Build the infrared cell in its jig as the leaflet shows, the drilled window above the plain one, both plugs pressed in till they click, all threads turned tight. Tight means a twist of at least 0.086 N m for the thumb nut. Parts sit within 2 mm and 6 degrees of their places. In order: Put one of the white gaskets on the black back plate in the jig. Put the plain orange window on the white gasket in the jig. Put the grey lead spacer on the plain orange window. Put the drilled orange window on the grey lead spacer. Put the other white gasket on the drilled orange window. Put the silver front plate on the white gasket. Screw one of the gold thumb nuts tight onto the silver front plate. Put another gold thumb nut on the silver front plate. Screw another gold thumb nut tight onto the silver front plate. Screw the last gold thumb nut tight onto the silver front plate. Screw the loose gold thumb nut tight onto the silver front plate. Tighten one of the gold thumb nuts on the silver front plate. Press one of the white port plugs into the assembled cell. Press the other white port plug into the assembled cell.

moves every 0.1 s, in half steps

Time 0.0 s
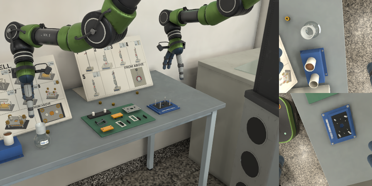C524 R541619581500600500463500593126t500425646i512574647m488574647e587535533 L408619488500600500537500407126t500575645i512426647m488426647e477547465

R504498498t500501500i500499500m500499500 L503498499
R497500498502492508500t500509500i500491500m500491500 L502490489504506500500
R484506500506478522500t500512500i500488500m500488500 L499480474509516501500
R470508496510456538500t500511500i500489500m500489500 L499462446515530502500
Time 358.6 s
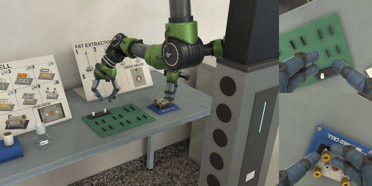C524 R543656594500600499458500409015t500483646i512516647m488516647e613569557 L467637543499600500401500486020t500519645i512482647m488482647e534566476

Rt500506500i500495500
Rt500506500i500495500m500494500
Rt500506500i500495500m500494500
Rt500506500i500495500m500494500
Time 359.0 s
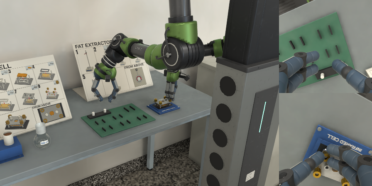C524 R543657594500600500458500409003t500490646i512510647m488509647e613569557 L467637543499600500401500486020t500519645i512482647m488482647e534566476

Ri500495500
Rt500503498i500498499m500496498
Rt500510494i500493496m500490495
Rt500519488i500488493m500484491
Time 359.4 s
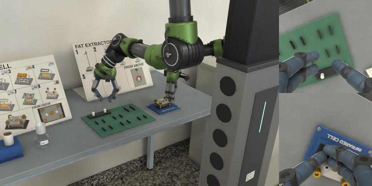C524 R543657594500600500457499409000t500493646i512505646m488508648e613569557 L467637543499600500401500486020t500519645i512482647m488482647e534566476

Rt500521487i500487493m500481490
Rt500515492i500494497m500486493
Rt500510495i500499500m500489495
hold
hold
R500498500
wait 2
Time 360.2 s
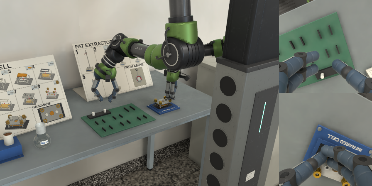C524 R543657594500600499457499410000t500494645i512502644m488508647e613569557 L467637543499600500401500486020t500519645i512482647m488482647e534566476

R499498497500538500500
R496498495500578500500
R496498495501606498500t500511495m500488495
R496498495501616498500t500513493i500496498m500487494
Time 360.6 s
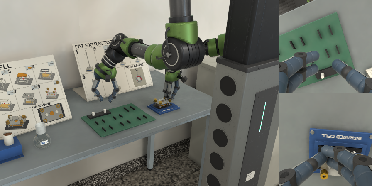C524 R542657593499600500424499436000t500494645i512502644m488508647e607569559 L468637543499600500401499486020t500519645i512482647m488482647e534566476

R495498497501618498500t500515492i500494497m500485493
R495498497500620500500t500518490i500492496m500483492
R495498497498618499500t500520489i500491495m500481491
R494498499498612499500t500522487i500490494m500479489
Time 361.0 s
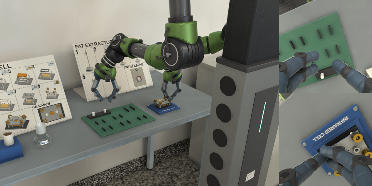C524 R541657593499600500400499500000t500494645i512500643m488509647e599568563 L467637543499600500401500486020t500519645i512482647m488482647e534566476

R498498499499580497500
hold
R501498498498516499500
R504500498t500516490i500489495m500484492
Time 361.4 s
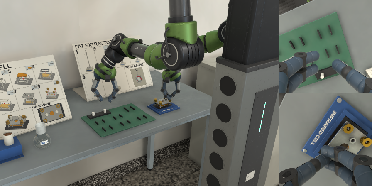C524 R540656593500600500403500526000t500499642i512502643m488502645e596568565 L467637543500600500401500486020t500519645i512482647m488482647e534566476

Rt500516490
hold
hold
R501496498
R501492498t500509494i500494497m500492495
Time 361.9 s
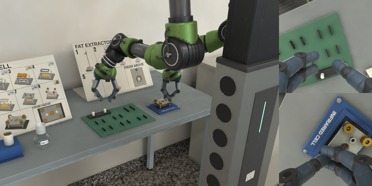C524 R541656593500600500404500527000t500499642i512502644m488502645e596568565 L467637543499600500401500486020t500519645i512482647m488482647e534566476

R501488498t500495500i500505501m500504499
R503488499t500484503i500514503m500513502
R501490503500508500500t500484503i500514503m500514502
R497496505500520500500m500511502
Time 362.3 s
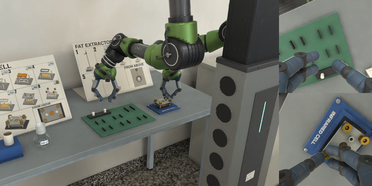C524 R540655593500600500404500527001t500490644i512509645m488509646e597568564 L467637543500600500401500486020t500519645i512482647m488482647e534566476

R494498510500538500500t500495501
R490500513500554500500m500501500
R487498518500572500500
R484498523500588500500t500501500
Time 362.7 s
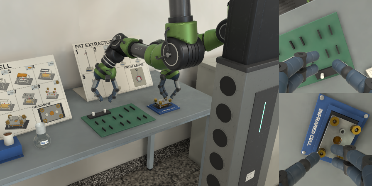C524 R539655595500600500416500554017t500482646i512516646m488517647e595567567 L467637543500600500401500486020t500519645i512482647m488482647e534566476

R483498525500598500500
R482498526500600500500
R486498524500590500500
R488498521500578500500
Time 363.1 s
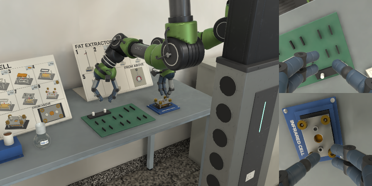C524 R536655599500600500452500588016t500483645i512516646m488516647e594567570 L467637543500600500401500486020t500519645i512482647m488482647e534566476

R492498514500558500500
R495502509500540500500
R498508503499522502500
R499514502
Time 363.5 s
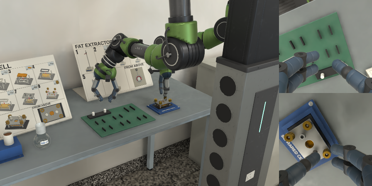C524 R534655602501600500485501599016t500483645i512516646m488516647e595567571 L467637543499600500401500486020t500519645i512482647m488482647e534566476

R500512500
R500508500502500501500t500504500i500496500m500495500
Rt500505500i500495500
Rt500505500m500494500
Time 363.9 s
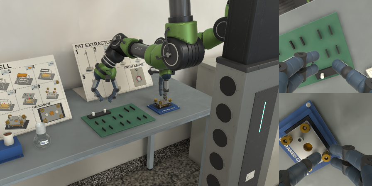C524 R534657602500600500487500599010t500486646i512514647m488513647e594567571 L467637543500600500401500486020t500519645i512482647m488482647e534566476

Rt500505500i500495500m500494500
R503498499t500505500i500495500m500494500
Rt500505500i500495500m500494500
Rt500505500i500495500
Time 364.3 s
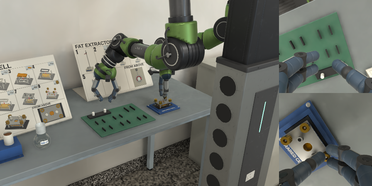C524 R534657602500600500487500599001t500491646i512509647m488509647e595567571 L467637543499600500401500486020t500519645i512482647m488482647e534566476

Rt500502499i500499499m500497498
R502500497t500508496i500494497m500491496
Rt500516490i500489494m500485492
Rt500521486i500485492m500479489
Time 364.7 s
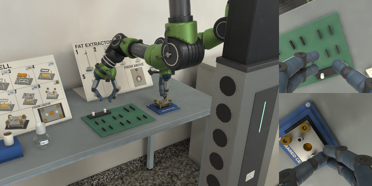C524 R534657602500600500487500599000t500494645i512503644m488509648e595567571 L467637543500600500401500486020t500519645i512482647m488482647e534566476

Rt500519488i500489494m500481490
Rt500510495i500495498m500486494
hold
R503498495t500504498i500496498m500490495
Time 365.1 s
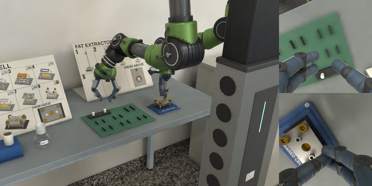C524 R534657602500600500487500599000t500500642i512503644m488506647e595567571 L467637543499600500401500486020t500519645i512482647m488482647e534566476

R503496495t500496501i500502500m500498498
R503494495t500486503i500510502m500506499
R502494497t500484504i500512503m500509500
R501494498t500487503i500511502m500509500
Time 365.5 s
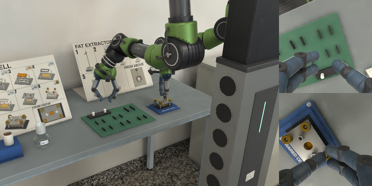C524 R534656602500600500486500599004t500489644i512510646m488510646e595567571 L467637543499600500401500486020t500519645i512482647m488482647e534566476

Ri500506501m500506501
R500500500
R500506500
R501510498
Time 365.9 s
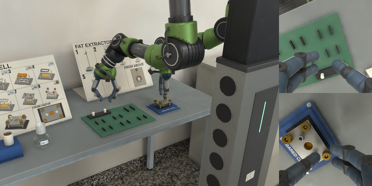C524 R534656602500600500487500599016t500483646i512516647m488516647e595567571 L467637543499600500401500486020t500519645i512482647m488482647e534566476

hold
R503502499t500505500i500495500m500495500
hold
Rt500505500i500495500m500495500
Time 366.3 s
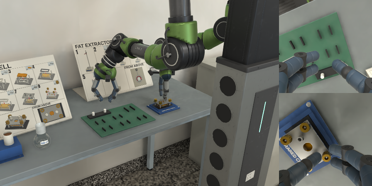C524 R534657602500600500487500599010t500486646i512513647m488513647e594567571 L467637543499600500401500486020t500519645i512482647m488482647e534566476

Rt500505500i500495500m500494500
Rt500505500i500495500m500495500
Rt500505500i500495500m500494500
Rt500501499i500499499m500498499
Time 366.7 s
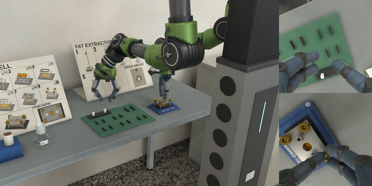C524 R534657602500600500487500599000t500492646i512507647m488509647e594567571 L467637543499600500401500486020t500519645i512482647m488482647e534566476

Rt500508496i500494497m500492496
Rt500514493i500489495m500486494
Rt500520489i500484493m500482491
Rt500517491i500489495m500483493
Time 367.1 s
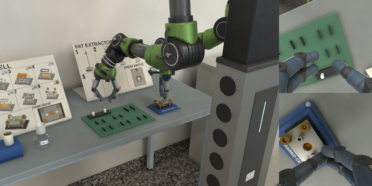C524 R534657602500600500487500599000t500494645i512501644m488509647e594567571 L467637543499600500401500486020t500519645i512482647m488482647e534566476

Rt500511495i500496499m500488495
R501500498500506500500t500510495i500498499
R502500501500538500500m500489496
R501500503500576500500
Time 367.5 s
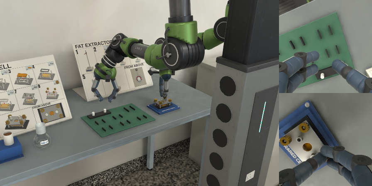C524 R534657602500600500489500599000t500494645i512501645m488509647e595567571 L467637543499600500401500486020t500519645i512482647m488482647e534566476

R501500505500604500500t500513494i500495498m500487495
R504500505500614500500t500515493i500493497m500485494
R507500504499618502500t500517491i500491495m500483492
R508500502499620502500t500519489i500490494m500482491
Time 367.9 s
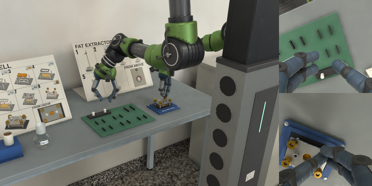C524 R534657603501600500552499585000t500494645i512500644m488509647e603569565 L467637543500600500401500486020t500519645i512482647m488482647e534566476

R508500502499620502500t500521488i500489494m500480490
R507500504502620501500t500522487i500489494m500478489
R507498504502618501500
R507498504502618501500i500489494
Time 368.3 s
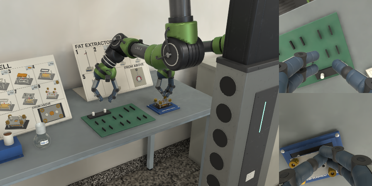C524 R535657603501600499595499531000t500494644i512499643m488509647e612569557 L467637543500600500401500486020t500519645i512482647m488482647e534566476

R508498502502610501500
R509498501503604502500
R508498502503580502500
R505500503503548502500
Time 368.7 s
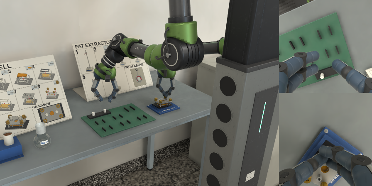C524 R536656603501600499596499471000t500495644i512499643m488507647e618569553 L467637543500600500401500486020t500519645i512482647m488482647e534566476

Rm500481490
R503500502502506501500
hold
hold
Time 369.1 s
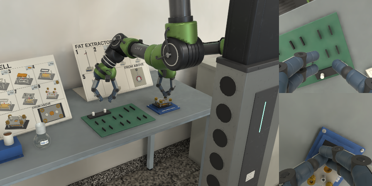C524 R536656603500600499593500462000t500495644i512499643m488506647e619569553 L467637543500600500401500486020t500519645i512482647m488482647e534566476

hold
R504496505t500520488
R504494505t500513492i500496497m500488493
R502494504t500499498i500508501m500500497
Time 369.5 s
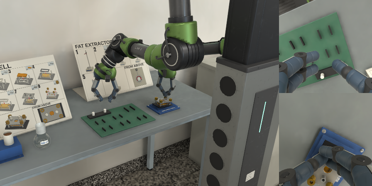C524 R536656603500600499593500462000t500495644i512499643m488506647e619569553 L467637543500600500401500486020t500519645i512482647m488482647e534566476

R501494503501496498500t500489501i500515503m500509500
R501494503501470498500t500488502i500515503m500510500
R499496502501440498500
R496498500500418500500i500505501
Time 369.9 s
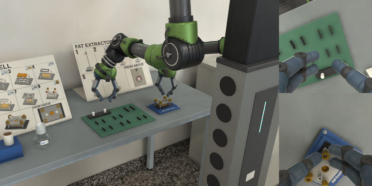C524 R536656604501600500597499476013t500485645i512514646m488515646e618569553 L468637543499600500401499486020t500519645i512482647m488482647e534566476

R494498499499396502500
R492500498499376502500
R490498497501360503500
R490498497499354502500
